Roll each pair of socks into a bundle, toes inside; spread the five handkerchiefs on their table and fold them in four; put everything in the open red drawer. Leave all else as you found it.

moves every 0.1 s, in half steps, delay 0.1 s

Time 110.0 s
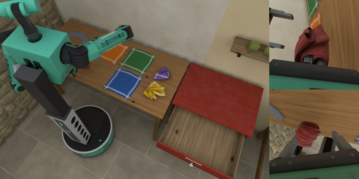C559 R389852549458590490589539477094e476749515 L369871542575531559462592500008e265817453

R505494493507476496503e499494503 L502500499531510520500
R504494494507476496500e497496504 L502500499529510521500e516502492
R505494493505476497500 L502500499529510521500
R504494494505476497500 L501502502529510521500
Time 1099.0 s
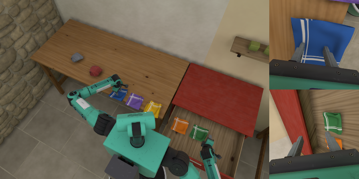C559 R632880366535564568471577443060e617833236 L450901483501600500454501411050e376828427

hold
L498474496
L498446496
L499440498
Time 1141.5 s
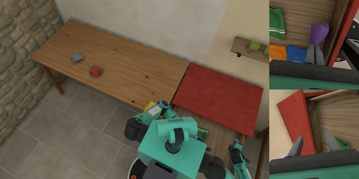C559 R679880359535564568471577443060e664833229 L606911352503600506455507411003e542851419

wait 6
L499508503495500503500
L501518506491500505500
L503522510487500505500
L504520512487500505500
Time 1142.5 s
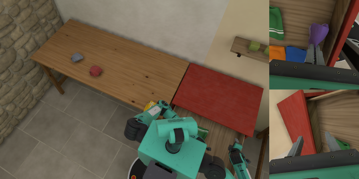C559 R679880359535564568471577443060e664833229 L606913353501600503454503411003e541852419

L507516514486500507500
L509514518484500508500
L510514524484500508500
L513514529484500508500
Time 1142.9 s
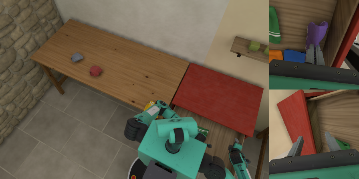C559 R679880359535564568471577443060e664833229 L608917356496600491455491411003e538853419

L515512528484500508500
L514512527484500508500
L513514525484500508500
L510516524483500506500
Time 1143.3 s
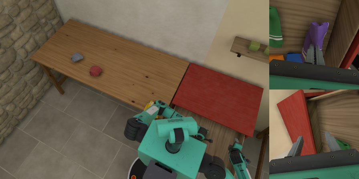C559 R679880359535564568471577443060e664833229 L611921363489597479456477413003e537854420

L509518522483500506500
L510520520484500508500
L510520520486500507500
L510520520486500507500
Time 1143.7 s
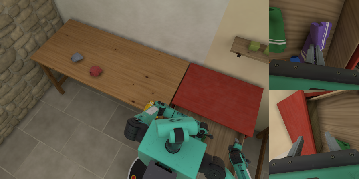C559 R679880359535564568471577443060e664833229 L613925367484594468457465417003e537856418

L508524520488500506500
L507528519491500505500
L508528516493500504500
L508526516493500504500
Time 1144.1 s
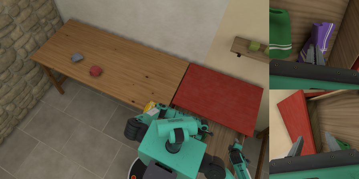C559 R679880359535564568471577443060e664833229 L616931372479589458460454421003e539857415

L506524515495500503500
L504522512
L503518510498500501500
L504514507
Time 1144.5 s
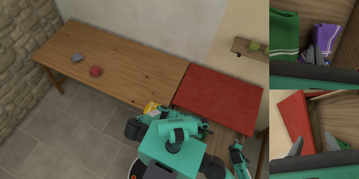C559 R679880359535564568471577443060e664833229 L617937376477586455461449423003e542858411

L502508504
hold
hold
hold
L497498499500500500510
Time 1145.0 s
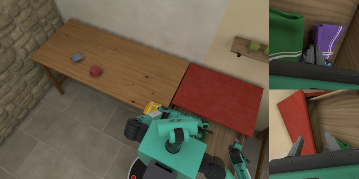C559 R679880359535564568471577443060e664833229 L618939377477586454461449424003e544858409

L495496496500500500513
L495494494
L495494494500500500508
L495494494
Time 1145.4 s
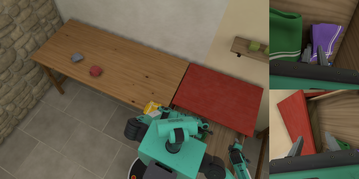C559 R679880359535564568471577443060e664833229 L618938376477586454461448424024e543859409

L495494494
L498492501e502492508
L503492510
L506492515
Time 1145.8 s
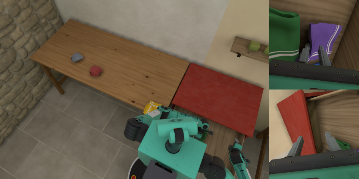C559 R679880359535564568471577443060e664833229 L617937375477586454461448424024e543858411

L506492512500500500503
L505490511
L503486510
L503482510
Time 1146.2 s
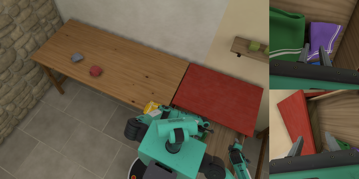C559 R679880359535564568471577443060e664833229 L619936378476586454461448424027e544857411

L504482512
L503484510
L502482508502500499504
L496468497511500495500
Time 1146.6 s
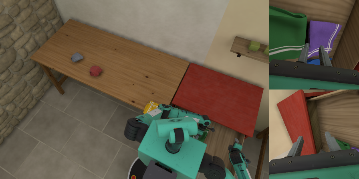C559 R679880359535564568471577443060e664833229 L620932381477586454461448424028e545855412

L488452486517500489504
L485446479520500487500
L486446478521500489505
L489446479521500489500e494472528
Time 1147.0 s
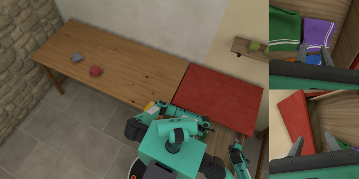C559 R679880359535564568471577443060e664833229 L618922378483593466458462418040e540853419

L488450481520500490500
L490468489512500494500
hold
L497498499
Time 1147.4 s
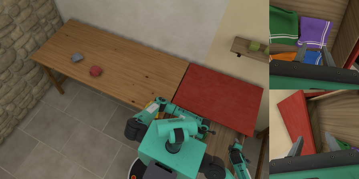C559 R679880359535564568471577443060e664833229 L617914375489597477456475414040e538848424

L499498498
hold
hold
L498514492505500497503
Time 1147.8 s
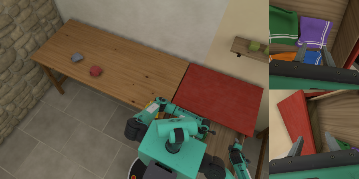C559 R679880359535564568471577443060e664833229 L617914375489597477456474414040e538848424

L498528483511500495506
L499532480512500494500
L499532480512500494503
L499534480512500494500
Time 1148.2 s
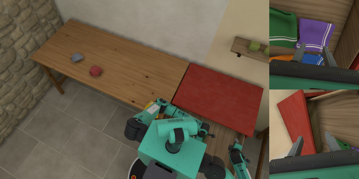C559 R679880359535564568471577443060e664833229 L617920372492598484455483412049e539849422

L497534481512500494504
L498532483512498492500
L499532480512500492503
L497534481512500494500
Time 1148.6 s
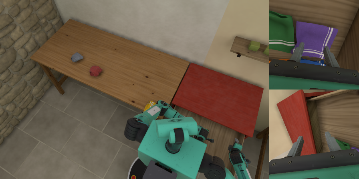C559 R679880359535564568471577443060e664833229 L617928368497600493455493411056e540853419

L498532483511500495500
L498528487507500496500
L497524495
L498522501
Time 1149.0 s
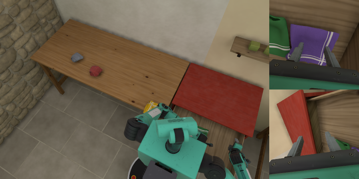C559 R679880359535564568471577443060e664833229 L617935364500600500454500411056e542856414

L498522501e504504494
L499522498e505504493
L499522498e502506490
L497520499
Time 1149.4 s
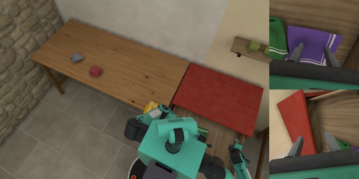C559 R679880359535564568471577443060e664833229 L617940365500600500454500411056e542857413

L497516499
L498508501
hold
hold
hold
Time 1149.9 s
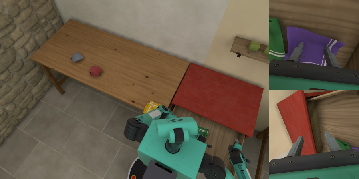C559 R679880359535564568471577443060e664833229 L617942365500600500454500411056e542858411

L503502496
L508502494
L511502490
L511502490
L511502490
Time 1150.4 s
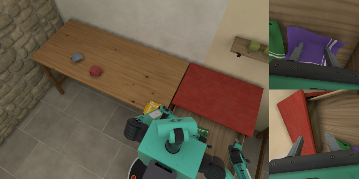C559 R679880359535564568471577443060e664833229 L619942364500600500454500411056e543858410

L511502490
L511502490
L508502489
L505502493
